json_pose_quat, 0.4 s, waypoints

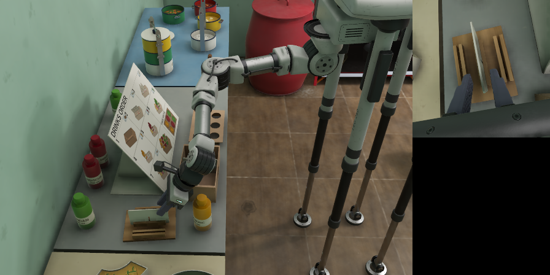R 797 393 83, 57 -1 -82, -2 -100 0, 28. Base. Camera 687 1226 1065, -3 -76 -65, -100 7 -3
{"arm": {"position": [0.797, 0.393, 0.083], "rotation": [0.003, 0.955, -0.010, 0.298], "gripper": 0.028}, "base": [0.000, 0.000, 0.000]}

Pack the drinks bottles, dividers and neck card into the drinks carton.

{"arm": {"position": [0.811, 0.392, 0.064], "rotation": [0.002, 0.953, -0.010, 0.302]}}
